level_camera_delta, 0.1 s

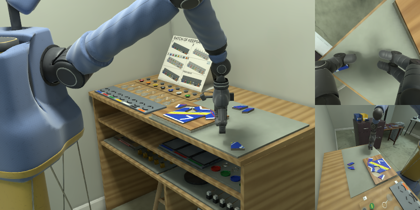R 223 663 1544, 0 100 3, 10 -3 99, 51, tips 0 -38 160, 15 36 162, -15 36 162. Base. Camera 1579, -2 33 94, 100 7 0

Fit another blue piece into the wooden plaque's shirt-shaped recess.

R515500460500547500501t500500501i500500500m500500500 B500500500
